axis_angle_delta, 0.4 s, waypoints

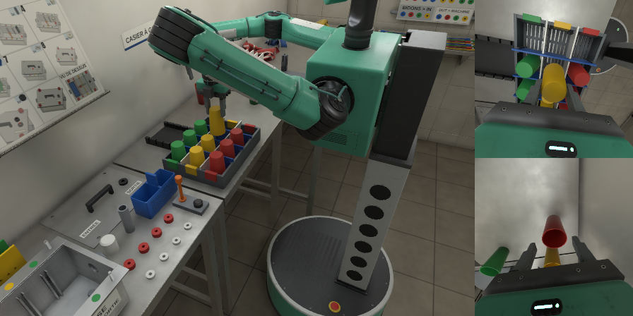R 750 -166 985, 0 -21 -98, 100 5 -1, 74. L 481 121 1020, -1 0 -100, -100 -5 1, 48. Base. Camera -105 993 1618, 40 -68 -61, -88 -48 -4

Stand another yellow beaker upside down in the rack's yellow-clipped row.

right position: 0.1 -1.1 -3.7; rotation: -0.59 -0.81 -0.01 0.7
left position: 0.0 -0.2 -3.8; rotation: -0.99 -0.14 0.00 0.5; gripper: 4.0
base: 0.0 0.0 0.0
